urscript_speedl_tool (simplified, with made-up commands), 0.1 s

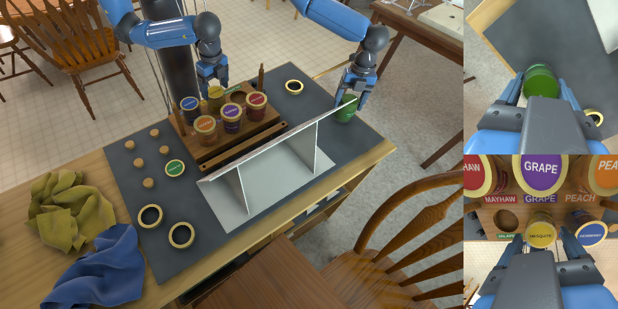R -80 596 658, 0 100 0, -75 0 -67, 78. L 387 650 624, -5 98 -20, -97 0 23, 69. Base. Camera 723, -3 84 55, 100 4 0

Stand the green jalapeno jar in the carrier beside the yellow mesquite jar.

right: speedl(in_tool([0.003, 0.000, -0.015, 0.00, 0.00, 0.00]), a=5)
right: rq_move(45)
left: speedl(in_tool([0.000, 0.000, 0.000, 0.00, 0.00, 0.00]), a=5)
left: rq_move(96)
set_base([0.000, 0.000, 0.00])
